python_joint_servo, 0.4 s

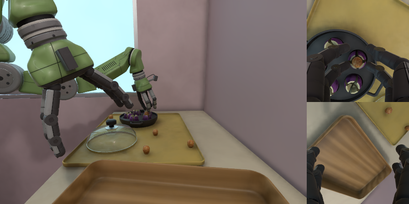R joints -9 -45 90 93 117 156 95, 426 -123 176, 35 13 -93, 80 47 37, 126, tips 18 -74 147, 18 74 147, -18 74 147, -18 -74 147. L joints 14 9 56 54 136 125 -135, 621 332 92, 30 7 -95, 23 -97 0, 26, tips 18 21 146, 18 -21 147, -18 -22 147, -18 22 146. Torso joints 636. Base. Camera 476 -438 272, 21 96 -20, 98 -21 -2
right.servo_j([-0.161, -0.782, 1.568, 1.615, 2.050, 2.725, 1.657])
right.gripper.move(0.126)
right.move_thumb(0.018, -0.074, 0.147)
right.move_index(0.018, 0.074, 0.147)
right.move_middle(-0.018, 0.074, 0.147)
right.move_ring(-0.018, -0.074, 0.147)
left.servo_j([0.244, 0.153, 0.974, 0.948, 2.375, 2.190, -2.349])
left.gripper.move(0.026)
left.move_thumb(0.018, 0.021, 0.146)
left.move_index(0.018, -0.021, 0.147)
left.move_middle(-0.018, -0.022, 0.147)
left.move_ring(-0.018, 0.022, 0.146)
torso.move(0.636)
base.move(0.000, 0.000, 0.000)

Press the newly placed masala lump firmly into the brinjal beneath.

left.servo_j([0.244, 0.154, 0.974, 0.947, 2.374, 2.191, -2.350])
left.gripper.move(0.010)
left.move_thumb(0.018, 0.013, 0.146)
left.move_index(0.018, -0.013, 0.147)
left.move_middle(-0.018, -0.012, 0.147)
left.move_ring(-0.018, 0.015, 0.146)
